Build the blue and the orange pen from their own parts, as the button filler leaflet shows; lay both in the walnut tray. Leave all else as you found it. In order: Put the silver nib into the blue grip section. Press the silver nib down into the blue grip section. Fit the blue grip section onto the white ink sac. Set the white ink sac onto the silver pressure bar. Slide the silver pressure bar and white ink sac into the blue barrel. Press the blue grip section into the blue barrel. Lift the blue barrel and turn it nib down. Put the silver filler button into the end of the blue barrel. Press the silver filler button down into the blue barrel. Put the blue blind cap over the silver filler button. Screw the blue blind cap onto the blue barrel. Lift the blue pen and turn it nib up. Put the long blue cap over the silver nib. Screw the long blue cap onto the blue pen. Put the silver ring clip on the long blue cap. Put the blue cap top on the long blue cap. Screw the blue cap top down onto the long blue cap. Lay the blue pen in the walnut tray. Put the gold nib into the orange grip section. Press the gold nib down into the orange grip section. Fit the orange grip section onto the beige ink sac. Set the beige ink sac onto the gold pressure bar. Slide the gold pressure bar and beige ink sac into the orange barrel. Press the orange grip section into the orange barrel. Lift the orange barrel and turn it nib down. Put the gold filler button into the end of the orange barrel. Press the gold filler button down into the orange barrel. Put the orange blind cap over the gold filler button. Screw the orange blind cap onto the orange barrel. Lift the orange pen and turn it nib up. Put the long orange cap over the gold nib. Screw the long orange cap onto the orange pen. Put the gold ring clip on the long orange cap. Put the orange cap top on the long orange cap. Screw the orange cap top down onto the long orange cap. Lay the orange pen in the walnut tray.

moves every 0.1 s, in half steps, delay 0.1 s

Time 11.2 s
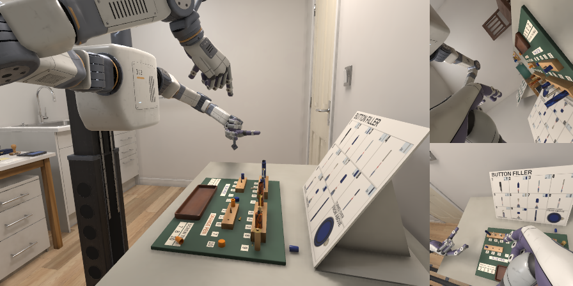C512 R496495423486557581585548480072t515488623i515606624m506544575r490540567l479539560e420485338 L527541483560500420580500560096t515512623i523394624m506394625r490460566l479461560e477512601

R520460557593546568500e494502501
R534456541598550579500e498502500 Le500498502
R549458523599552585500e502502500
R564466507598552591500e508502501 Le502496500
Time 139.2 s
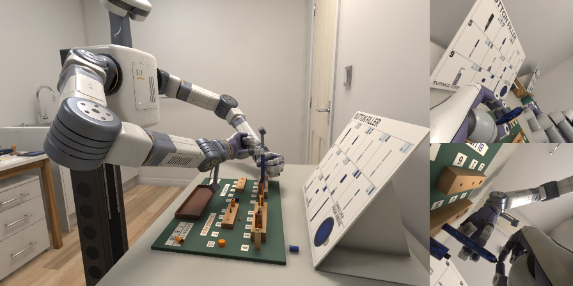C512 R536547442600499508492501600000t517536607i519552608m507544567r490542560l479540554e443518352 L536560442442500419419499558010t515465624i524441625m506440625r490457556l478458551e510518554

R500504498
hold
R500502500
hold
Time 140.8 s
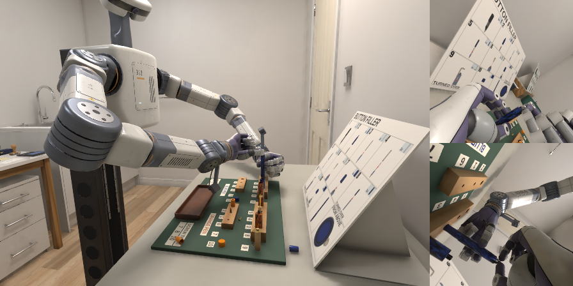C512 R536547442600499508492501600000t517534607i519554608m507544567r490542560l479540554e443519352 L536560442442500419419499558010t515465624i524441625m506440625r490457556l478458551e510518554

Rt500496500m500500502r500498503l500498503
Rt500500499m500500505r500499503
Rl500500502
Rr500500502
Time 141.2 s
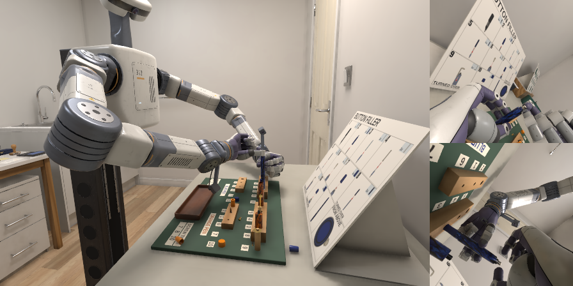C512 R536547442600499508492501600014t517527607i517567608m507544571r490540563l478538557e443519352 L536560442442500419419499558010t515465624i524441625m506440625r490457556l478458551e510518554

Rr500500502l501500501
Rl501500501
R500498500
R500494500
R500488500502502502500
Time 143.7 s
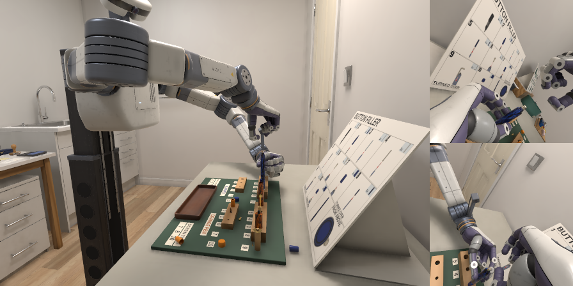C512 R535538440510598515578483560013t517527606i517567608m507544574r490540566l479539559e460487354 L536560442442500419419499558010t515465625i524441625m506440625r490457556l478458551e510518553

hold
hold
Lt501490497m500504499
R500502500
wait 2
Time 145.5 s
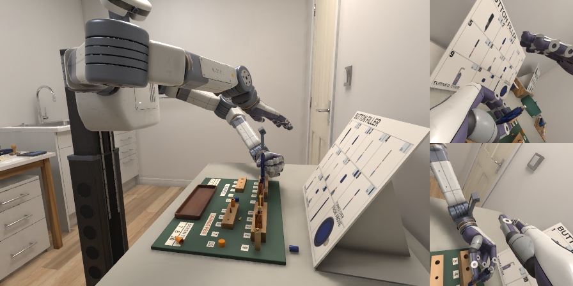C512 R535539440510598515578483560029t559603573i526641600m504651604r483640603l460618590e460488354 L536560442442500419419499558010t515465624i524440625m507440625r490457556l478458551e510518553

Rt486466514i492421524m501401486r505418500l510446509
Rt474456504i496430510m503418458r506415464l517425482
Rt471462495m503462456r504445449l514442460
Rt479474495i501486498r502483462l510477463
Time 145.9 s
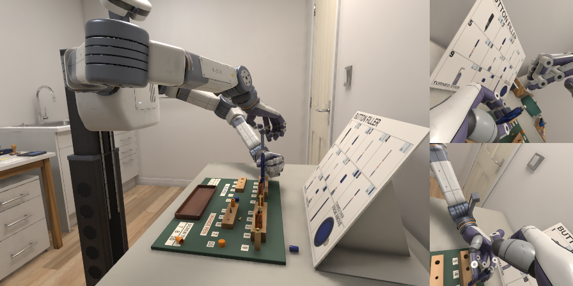C512 R535539440510598515578483560000t544572587i516568629m505551599r488557606l468562600e460488354 L536560442442500419419499558010t515465624i524440625m507440625r490457556l478458551e510518553

Rt489488496i500495499m500498493
Rt495497497m500500495r500499495l501500494
R500502500t497498498i500496499
R500508502t498498499i501496499
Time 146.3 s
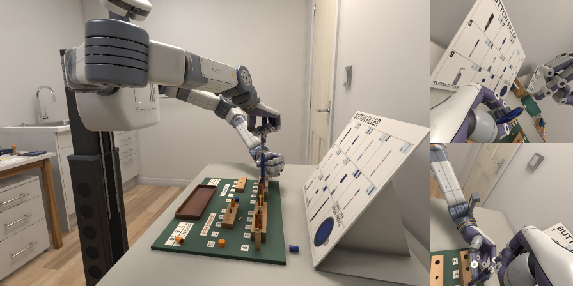C512 R535539440510598515578483560000t523546581i517551626m506543575r490540567l477539561e460488354 L536560442442500419419499558010t515465624i524440625m507440625r490457556l478458551e510518553

R500514502
R500518502 Lt502491497i499505498m499505498
R500514500
R500506500
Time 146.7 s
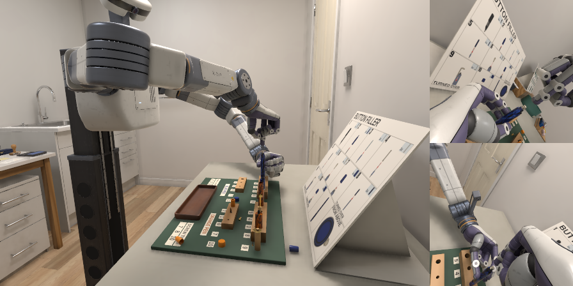C512 R535541441510598515578483560000t521544580i517548625m506544574r490540567l478539560e460489354 L536560442442500419419499558010t516465624i524441625m506440625r490457556l478458551e510518553

hold
hold
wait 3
R500498500
hold
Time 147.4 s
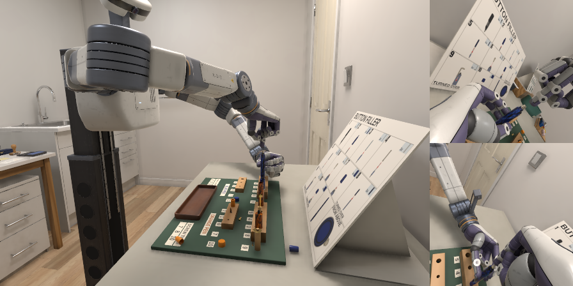C512 R535542441510598515578483560000t521544580i517548625m506544574r490540567l478539560e460489354 L536560442442500419419499558010t516466624i524441625m506440625r490457556l478458551e510518553

hold
hold
R500504500
R500508498
R500512498
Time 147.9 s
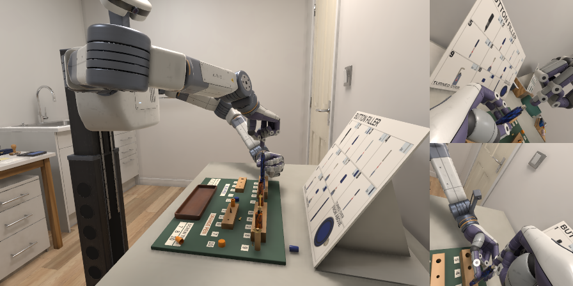C512 R535542441511598515578483560000t521544580i517548625m506544574r490540567l478539560e460489354 L536560442442500419419499558010t516466624i524441625m506440625r490457556l478458551e510518553

R500516498
R500518500
R500518500
R498520498
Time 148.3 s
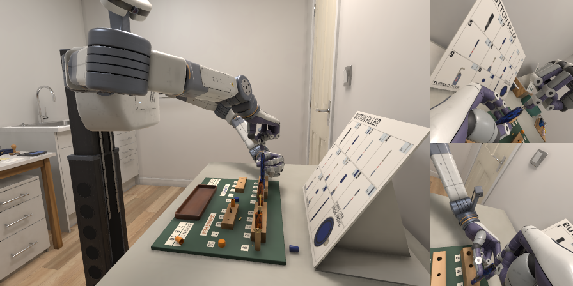C512 R535545440511598515578482560000t521544580i518547624m506544574r490540567l478539560e460491354 L536560442442500419419499558010t516466624i524441625m506440625r490457556l478458551e510518553

R498526498 Lt500490497i499504499
R500530498i499501500
R501536496
R499536496
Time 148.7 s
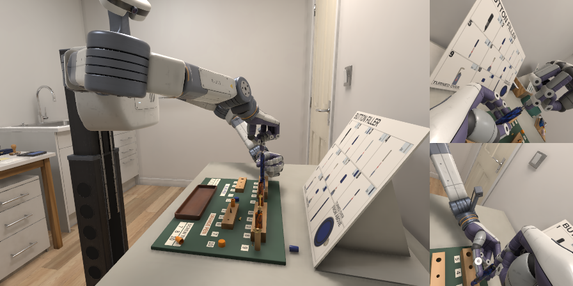C512 R535545441512598516578481560000t521544580i518546624m506544574r490540567l478539560e460492354 L535560442442500419419499558010t515465624i524440625m506440625r490457556l478458551e510518553

R499536494i499501501
R499536494i499504501
Ri499503501
hold
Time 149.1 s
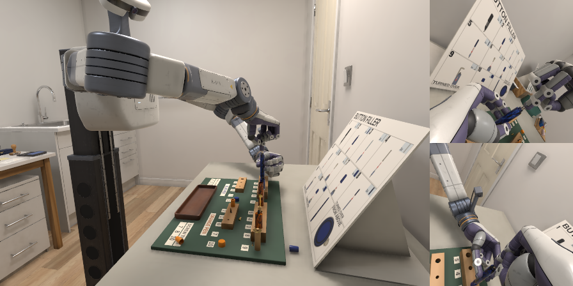C512 R535545441513598516578480560000t521544580i518544623m506544574r490540567l478539560e460492354 L535560442442500419419499558010t515465624i524440625m506440625r490457556l478458551e510518553

hold
R499526494i499505502
R499514494i499507502
R499496496i498507502
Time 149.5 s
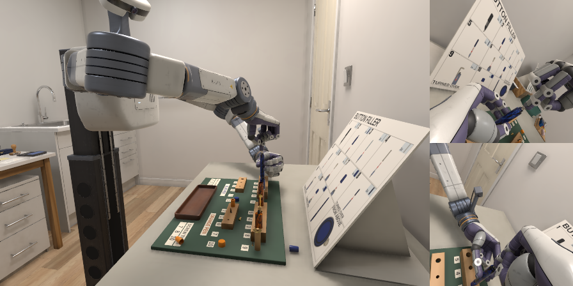C512 R535545441512598516578481560000t521544580i518545623m506544574r490540567l478539560e460492354 L535560442442500419419499558010t515465624i524440625m506440625r490457556l478458551e510518553

R498476498i499506502e502478500
R500464500i499506502 Le502494498
R500466500i500501500
R500482500i500497499
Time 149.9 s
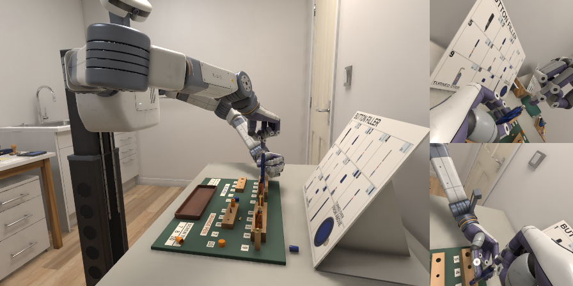C512 R535541440510598515578483560000t521544580i517551626m506544574r490540567l478539560e460488354 L536560442442500419419499558010t515465624i524440625m506440625r490457556l478458551e511518554

hold
hold
Ri500499500
hold
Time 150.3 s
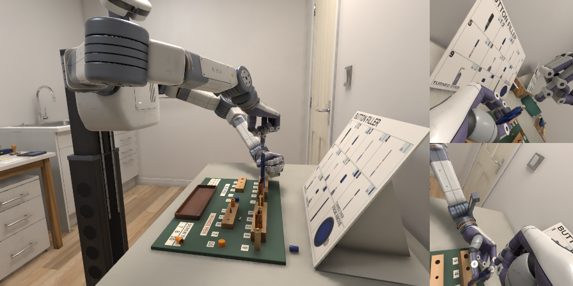C512 R535539440510598515578483560000t521544580i517549625m506543574r490540567l478539560e460487354 L536560442442500419419499558010t515465624i524440625m506440625r490457556l478458551e511517553

hold
Rt500500510i499510503
Rt498490531i498530504
Rt495464543i497545502
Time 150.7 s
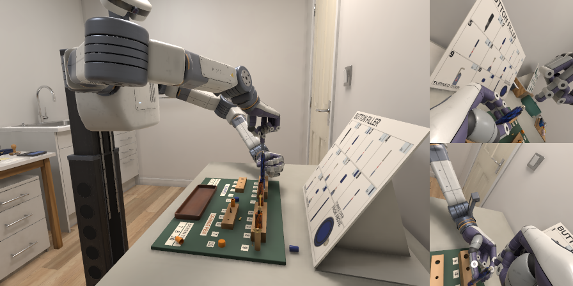C512 R535539440510598515578483560000t521544586i517553626m506543574r490540567l478539560e460487354 L536560442442500419419499558010t515465624i524440625m506440625r490457556l478458551e511517553

Rt495446532i499547497l501500500
Rt497458514i500533495
Rt499476499
Rt499491498
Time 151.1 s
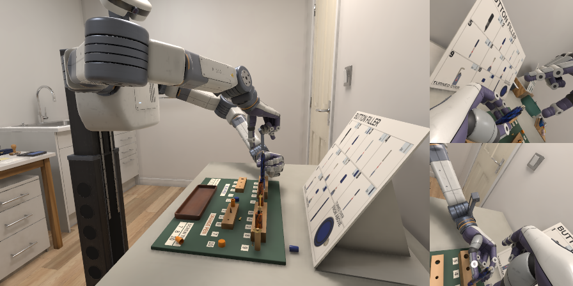C512 R535539440510598515578483560060t516497625i515601625m506544574r490540567l478539560e460487354 L536560442442500419419499558010t515465624i524440625m506440625r490457556l478458551e511517553

hold
R501500496t499508501i500493502
R501498482498498500500t500513501i500489502
R501498462496496499500t500513500i500488501
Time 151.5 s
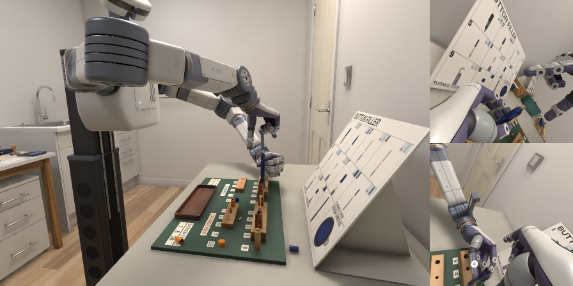C512 R535539440510598515578483560064t515494624i515601625m506544574r490540566l478539560e459487353 L536560442442500419419499558010t515465624i524440625m506440625r490457556l478458551e511517553

R504498434492490497500t500510500i500489500
R503500409488484496500t500511500i500490500
R505504394487478494500t500513500i500489500
R504510391485476494500t500512500i500489500
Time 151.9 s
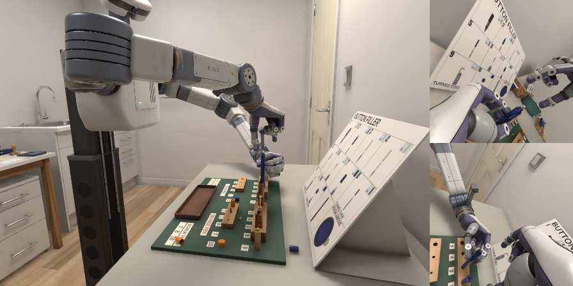C512 R535539427511599510574485566044t515507625i515588626m506544574r490540566l478539560e453486349 L536560442442500419419499558010t515465624i524440625m506440625r490457556l478458551e511517553

R504518389483474493500t500510500i500489500
R504520391483472491500t500509500i500488500
R504526391483472490500t500508500i500488500
R503532393483474490500t500508500i500494500e477512491
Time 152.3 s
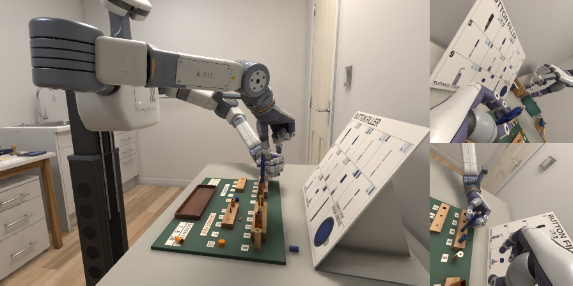C512 R536542404515599501560490580024t515520625i515574626m506543574r490540566l478539560e444490345 L536560442442500419419499558010t515465624i524440625m506440625r490457556l478458551e511517553

R503542393483474490500t500503500i500495500
R505548398484474488500t500500499i500497499
R503558409486474488500t500504499i500493499m500500499r500501498l501500499
R501562421488476488500t500502500i500499500m500500501r501500500
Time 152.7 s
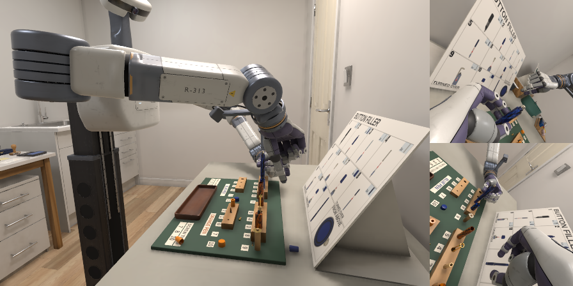C512 R537550381524597494543495590014t515526624i515566626m506543574r490540566l478539560e439494343 L536560442442500419419499558010t515465624i524440625m506440625r490457556l478458551e511517553

R501564439489482490500m500500501
R500564456491486493500r500500501
R502562472495492495500l500500501e507522507
R500558484498496498500e509518507
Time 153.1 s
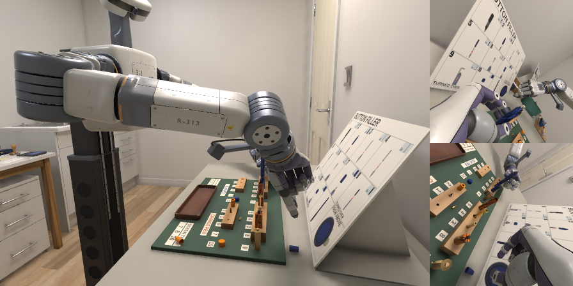C512 R537563367531594491530499595011t515528624i516565626m506543574r490540566l479539559e439500344 L536560442442500419419499558010t515465624i524440625m506440625r490457556l478458551e511517553

R499550490
R499540494
R500526500
R502514500 Lt501491497i499506498
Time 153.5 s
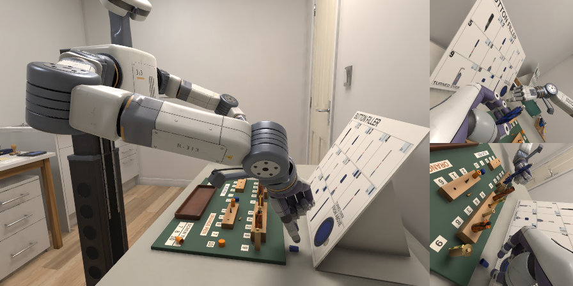C512 R537574365533594491528500596011t515528624i516565626m506543575r490540567l479539560e441504346 L536560442442500419419499558010t515465624i524440625m506440625r490457556l478458551e511517553

hold
R500502500
hold
hold
R500504500500496500500
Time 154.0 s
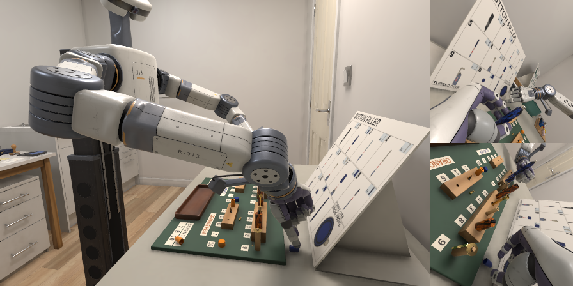C512 R538576365533594491528500596011t515528624i516565626m506543575r490540567l479539560e441505346 L536560442442500419419499558010t516466624i524441625m506440625r490457556l478458551e511517553

R500512500500494500500
R500520500500494500500
R500522502
R500518502500498500500
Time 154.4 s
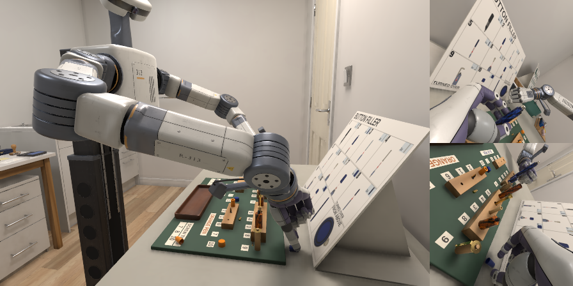C512 R538579365533594492524500597011t515528624i516565626m506543575r490540567l479539560e443507347 L536560442442500419419499558010t516466624i524441625m506440625r490457556l478458551e511517553

R500512500
hold
R500502500
hold
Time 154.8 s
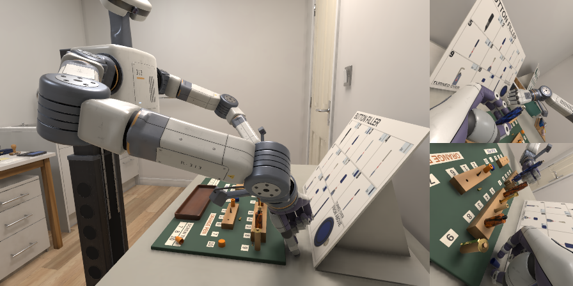C512 R538581365533594492524500597011t515528624i516565626m506543575r490540567l479539560e443508348 L536560442442500419419499558010t516466624i524441625m506440625r490457556l478458551e511517553

hold
Rt500505500i500494500
hold
Rt500505500i500494500
Rt500505500i501494500
Rt500505500i501494500
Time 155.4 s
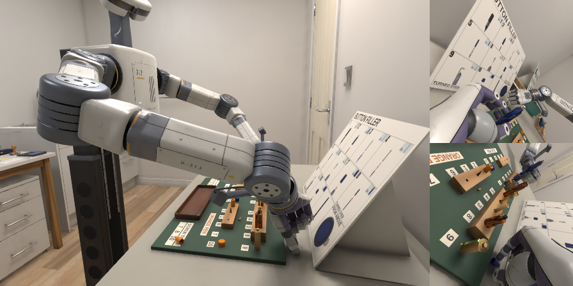C512 R538581365533594492524500597003t515533624i516559626m506543575r490540567l479539560e443508348 L536560442442500419419499558010t516466624i524441625m506440625r490457556l478458551e511517553

Rt500501499i500496499
Rt501505498i501494497m500500499r500500498l500500499
Rt501508497i501492496m500500497r500500497l501500497
Ri501493498
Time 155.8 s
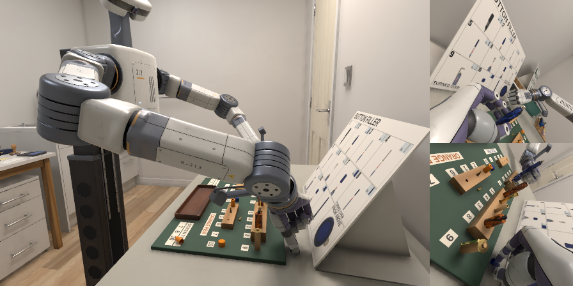C512 R538581365533594492524500597002t515533624i516556626m506543574r490540566l479539560e443508348 L536560442442500419419499558010t516466624i524441625m506440625r490457556l478458551e511517553

Rm500500497r500500497l501500497
Ri501493498m500500497r500500497l501500497
Rm500500497r500500497
Rm500500497r500500497l500500498
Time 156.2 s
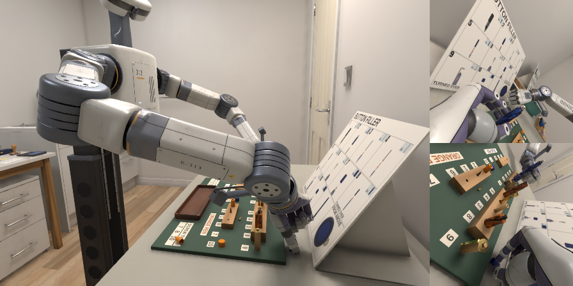C512 R538581365533594492524500597000t515534624i516556626m506544571r490540562l479539556e443508348 L536560442442500419419499558010t516466624i524441625m506440625r490457556l478458551e511517553

R500500500
R500498500m500500497r500501498l500501498
R500490500
R500480500
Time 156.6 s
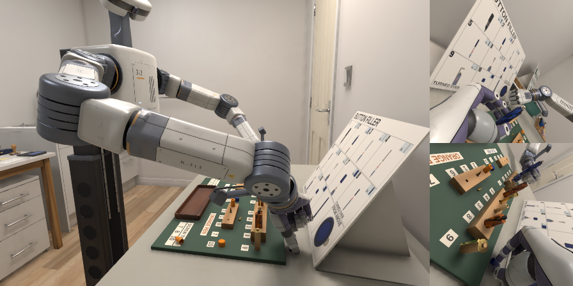C512 R537580365533594492524500597000t515534624i516556626m506544567r490540559l479540553e443508347 L536560442442500419419499558010t516466624i524441625m506441625r490457556l478458551e511517553

R500464502m500501498r500501499l500501499 Lt500491498
R501444506e492470489
R500424516e490460486
R500408530r499501499e488456486
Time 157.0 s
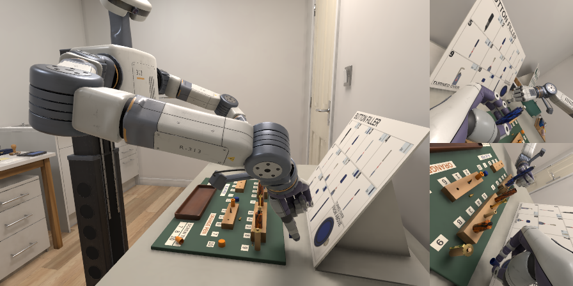C512 R538571366533594492524500597001t515534624i516556626m507545565r490541558l479541552e441504346 L536560442442500419419499558010t515466625i524441625m506441625r490457556l478458551e511517553

R497406548498500502500
R497410564493500503500
R497426574483502508500
R499446579466504513500
